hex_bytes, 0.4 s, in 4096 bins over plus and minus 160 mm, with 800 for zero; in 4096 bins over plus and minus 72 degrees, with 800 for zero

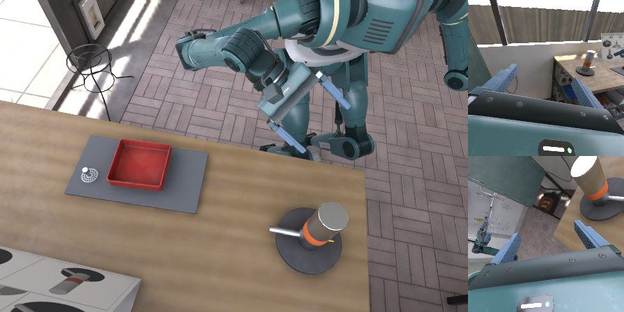R 201 478 353, 78 48 -41, -63 59 -50, 107. L 729 439 471, -43 7 -90, -88 22 43, 110. Base. Camera 1504, 5 86 50, 100 -6 0

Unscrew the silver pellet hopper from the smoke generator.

A9F8D49625AE79CC44135800800800800800800000800800800
